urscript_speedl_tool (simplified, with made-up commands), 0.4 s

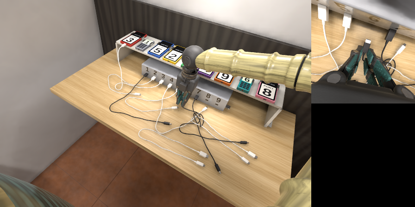R 160 585 571, 0 100 0, 85 0 -53, 15. Camera 1427, 4 73 68, 100 -6 0

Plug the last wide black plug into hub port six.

speedl(in_tool([0.051, -0.007, 0.001, 0.00, 0.02, 0.00]), a=5)
rq_move(254)
